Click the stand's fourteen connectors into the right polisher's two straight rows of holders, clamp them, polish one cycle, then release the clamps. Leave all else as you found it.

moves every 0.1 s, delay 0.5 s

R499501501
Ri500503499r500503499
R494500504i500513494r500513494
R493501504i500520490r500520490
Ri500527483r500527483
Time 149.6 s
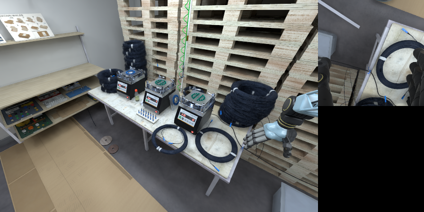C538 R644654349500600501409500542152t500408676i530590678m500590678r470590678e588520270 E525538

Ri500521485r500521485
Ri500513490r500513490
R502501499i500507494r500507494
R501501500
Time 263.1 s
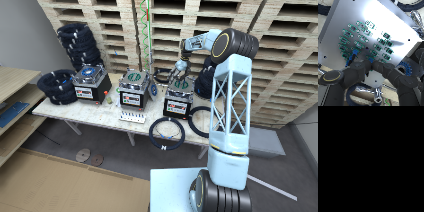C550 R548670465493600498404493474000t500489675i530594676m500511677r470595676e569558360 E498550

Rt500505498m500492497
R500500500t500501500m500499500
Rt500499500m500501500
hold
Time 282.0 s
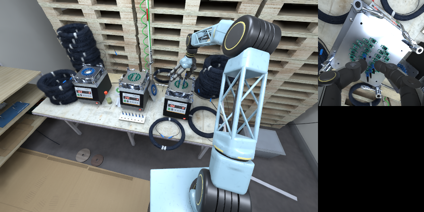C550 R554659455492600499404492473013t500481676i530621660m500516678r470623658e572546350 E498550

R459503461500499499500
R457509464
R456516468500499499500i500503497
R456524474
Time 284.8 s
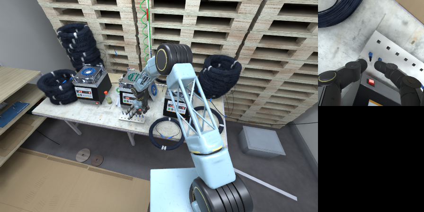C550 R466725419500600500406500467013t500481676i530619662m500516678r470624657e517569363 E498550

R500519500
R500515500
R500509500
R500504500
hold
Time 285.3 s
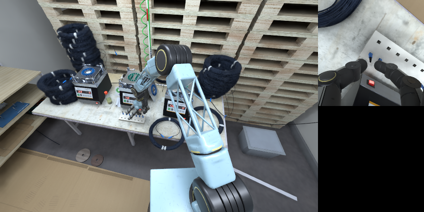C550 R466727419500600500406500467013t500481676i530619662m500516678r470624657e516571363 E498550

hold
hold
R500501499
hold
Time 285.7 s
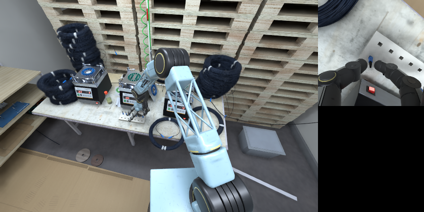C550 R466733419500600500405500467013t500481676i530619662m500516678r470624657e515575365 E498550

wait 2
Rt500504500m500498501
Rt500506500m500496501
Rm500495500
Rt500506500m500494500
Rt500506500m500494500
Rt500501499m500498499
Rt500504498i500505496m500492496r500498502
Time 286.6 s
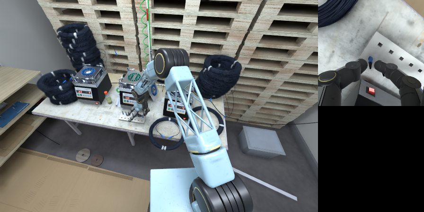C550 R466733419500600500406500467013t500481676i530619662m500516678r470624657e515575365 E498550

Rt500508496i500501499m500485493r500493506
Rt500511495i500496503m500482492
Rt500511495i500492506m500483492r500492506
Rt500512495i500494505r500492506
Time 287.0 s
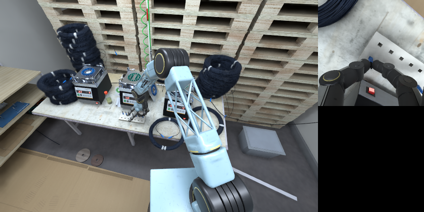C550 R466733419500600500406500467001t500487677i530619662m500512679r470624657e515575365 E498550

Ri500497502m500483492r500492506
Ri500499501r500492505
R501501500r500492505
Ri500498501r500492505
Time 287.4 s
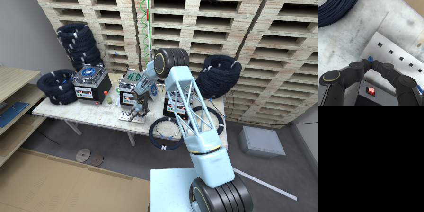C550 R466733419500600500406500467000t500488676i530617664m500510678r470619662e515575365 E498550

Rr500492504
hold
R500498500
R500494500r500495502
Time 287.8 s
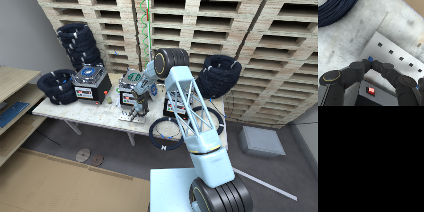C550 R466733419500600500406500467000t500488676i530610669m500510678r470610669e515575365 E498550

R500487500
R500478499
R500471500
R500467500
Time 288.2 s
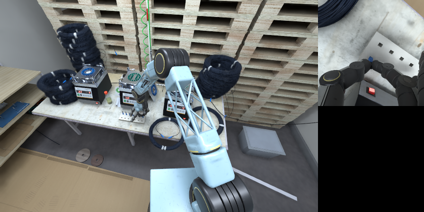C550 R466733419500600500406500467000t500488676i530603673m500510678r470599674e515575365 E498550

R501474500
hold
R500498500
hold
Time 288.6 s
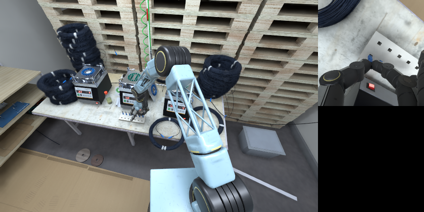C550 R466728418500600500406500467000t500488676i530602674m500510678r470595676e516571363 E498550

hold
R506492499
R512482499501500500500
R520468498502500501500
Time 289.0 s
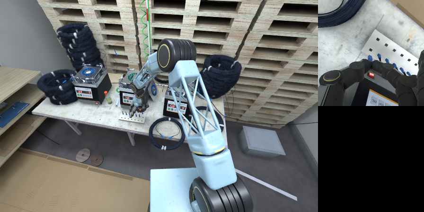C550 R466717419500600500405500467000t500488676i530602674m500510678r470595676e519564360 E498550

R525460496
R530455496502501502500e528459475
R531452496502501502500e529459472
R531450496502501503500e531460469
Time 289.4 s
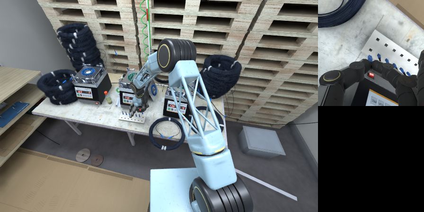C550 R467717418500600500406500467000t500488676i530602674m500510678r470595676e519564360 E498550

R531450496502501503500e532462468
R532451496502501503500e532464466
R532451497503501502500e531467465
R533453499503501502500e530470464
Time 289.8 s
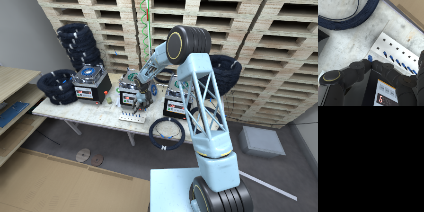C550 R476702417498600503405499467000t500488676i530602674m500510678r470595676e528550352 E498550

R536454502503501503500e529474466
R539459508502501503500
R542464516503501503500
R543473525503501503500
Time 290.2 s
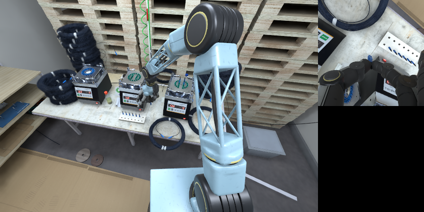C550 R487684416494600507405497469000t500488676i530602674m500510678r470595676e540535340 E498550

R544481531503501503500
R544491537503501503500
R543499541503501503500
R542504543503501503500
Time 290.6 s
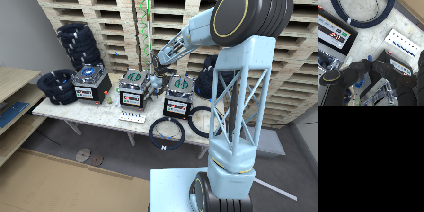C550 R503662417490599512405494470000t500488676i530602674m500510678r470595676e552525327 E498550

R541506543503501503500
R540512542504501503500
R537517539504501502500
R531521533503501502500
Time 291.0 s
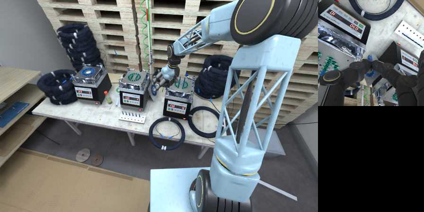C550 R518653426487598516405492470000t500488676i530602674m500510678r470595676e562524325 E498550

R524520525
R515515516502501501500
R508509509
R503504503
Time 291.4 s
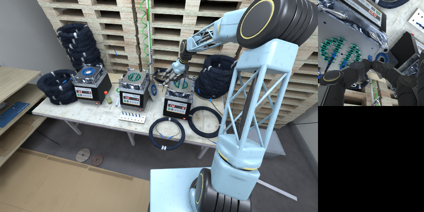C550 R537655446483596520405489471000t500488676i530602674m500510678r470595676e572532334 E498550

hold
R500501500
hold
hold
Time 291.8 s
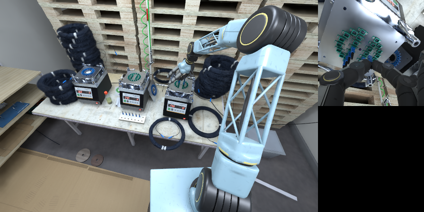C550 R547663456481595523405487472000t500488676i530602674m500510678r470595676e579540342 E498550

hold
hold
R500504500500498500500
R500506500501497501500
R501507499
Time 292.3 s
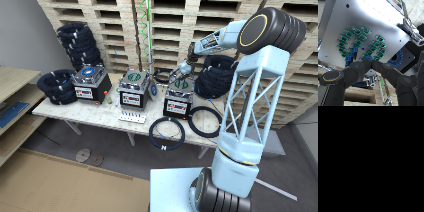C550 R548663457481595524405488472000t500488676i530602674m500510678r470595676e579541342 E498550

R501504498
R501502497
R502502498
R503502497
R502502498499500500500
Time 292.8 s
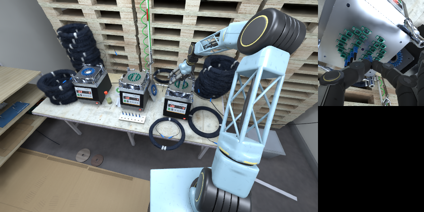C550 R548665457480595524406487470000t500488676i530602674m500510678r470595676e580541343 E498550

R499501501495500498500
R497501505491500495500
R495501508488500493500
R495501508487500493500
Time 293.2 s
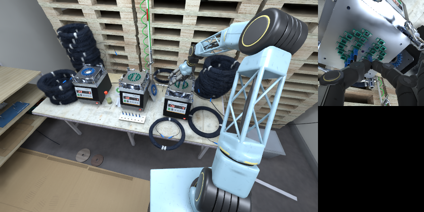C550 R549665456479595524406487470000t500488676i530602674m500510678r470595676e581541342 E498550

R496501509487500493500
R496502509488501493500
R496502506492500495500
hold
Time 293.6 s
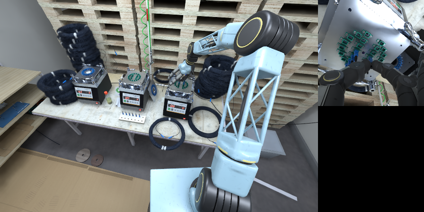C550 R548666457483597516405488470000t500488676i530602674m500510678r470595676e579543345 E498550

hold
R500501499
hold
hold
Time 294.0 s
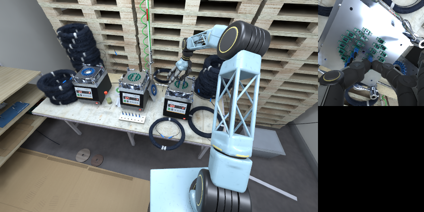C550 R547666460492600500404492473000t500488676i530602674m500510678r470595676e571551354 E498550

R500504500
R500508500
R500512500
R500511500
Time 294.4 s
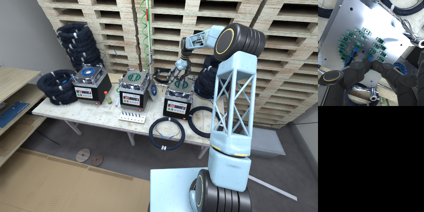C550 R547666460493600498404493472000t500488676i530602674m500510678r470595676e570553356 E498550

R500512500
R500513500
R500512500
hold
